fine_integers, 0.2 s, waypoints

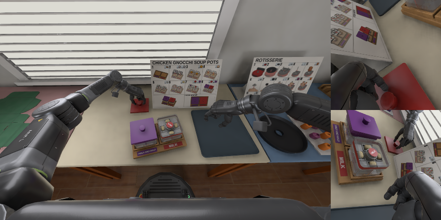R 346 -222 161, 0 0 -100, 50 87 0, 31, tips 15 15 125, 15 78 125, 7 44 74, -10 40 66, -21 39 60. L 582 169 28, 0 0 -100, -7 100 0, 26, tips 15 -18 124, 15 -75 125, 6 -43 74, -10 -41 66, -21 -39 59. Base. Head -1 50. Camera 85 -2 587, 62 -1 -79, -1 -100 0
34552,-22238,16132,8125,30331,65,3076,1504,1516,12455,1528,7798,12533,664,4387,7381,-1007,4023,6575,-2136,3909,5959,58187,16859,2756,1173,-31351,8,2611,1530,-1809,12386,1537,-7492,12529,603,-4347,7395,-960,-4060,6579,-2139,-3909,5935,0,0,0,-95,8731

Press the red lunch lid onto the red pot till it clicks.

34530,-22227,16141,8091,30281,158,3100,1515,1467,12456,1530,7751,12533,665,4388,7392,-1012,4012,6530,-2075,3916,5800,58187,16859,2756,1189,-31449,7,1814,1530,-2559,12386,1537,-6692,12529,593,-4376,7294,-961,-4045,6550,-2140,-3923,5913,42,-60,1,-119,8602
